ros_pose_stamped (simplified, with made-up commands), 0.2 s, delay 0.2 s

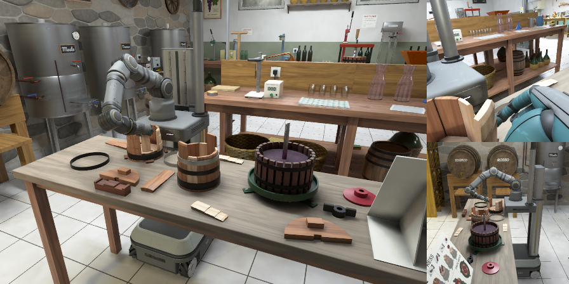R 353 102 138, -61 -46 -65, -59 81 -1, 18, tips 13 18 105, 14 59 105, 6 38 53. Base. Camera 1226 787 514, -86 -37 -36, -39 92 0
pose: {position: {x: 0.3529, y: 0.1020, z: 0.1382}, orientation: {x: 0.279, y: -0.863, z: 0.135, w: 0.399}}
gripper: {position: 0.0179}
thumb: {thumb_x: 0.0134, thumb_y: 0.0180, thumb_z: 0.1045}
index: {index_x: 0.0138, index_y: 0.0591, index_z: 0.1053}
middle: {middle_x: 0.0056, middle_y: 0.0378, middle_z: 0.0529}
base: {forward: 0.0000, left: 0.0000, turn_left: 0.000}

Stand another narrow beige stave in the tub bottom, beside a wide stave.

pose: {position: {x: 0.3467, y: 0.0922, z: 0.1354}, orientation: {x: 0.269, y: -0.867, z: 0.137, w: 0.398}}
gripper: {position: 0.0026}
thumb: {thumb_x: 0.0142, thumb_y: 0.0349, thumb_z: 0.1006}
index: {index_x: 0.0154, index_y: 0.0426, index_z: 0.1005}
middle: {middle_x: 0.0056, middle_y: 0.0378, middle_z: 0.0528}
base: {forward: -0.0001, left: 0.0001, turn_left: 0.000}
